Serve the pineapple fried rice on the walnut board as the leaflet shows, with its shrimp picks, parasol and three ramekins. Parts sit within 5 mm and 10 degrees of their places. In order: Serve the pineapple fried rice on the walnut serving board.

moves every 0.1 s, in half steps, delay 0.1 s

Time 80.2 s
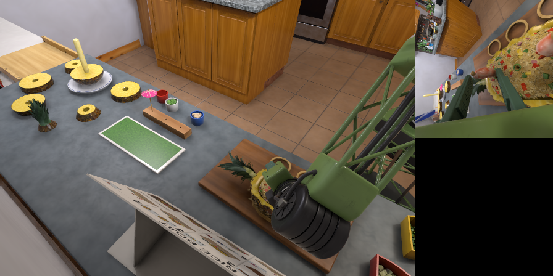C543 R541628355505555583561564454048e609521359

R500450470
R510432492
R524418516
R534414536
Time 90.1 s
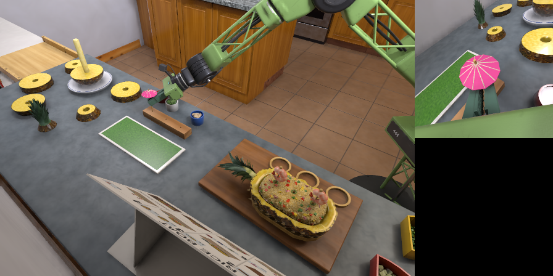C543 R439646453415549481480504598003e584545454

R500496500
R500476502
R500456502
R502446502
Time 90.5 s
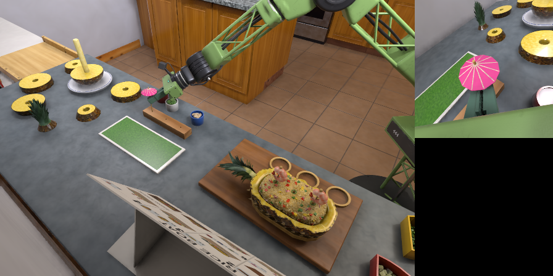C543 R439641453415549481480504598002e586543454

R500454502
R500474502
R500492500
hold
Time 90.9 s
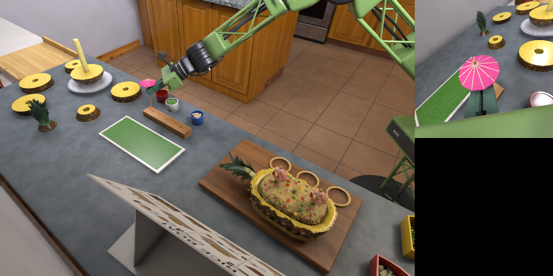C543 R439635453415549481480504598002e588540454

R500498500
R500494500
R500470500
R500440500
R502408500
